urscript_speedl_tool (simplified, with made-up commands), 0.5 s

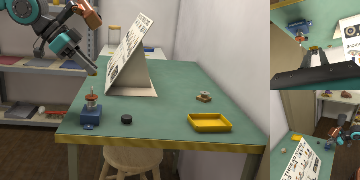R -108 199 658, 73 68 1, -2 0 100, 26. Camera 335, 3 36 93, 100 -7 0

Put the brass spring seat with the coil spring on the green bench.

speedl(in_tool([0.129, 0.082, 0.115, -0.10, 0.00, -0.09]), a=5)
rq_move(219)
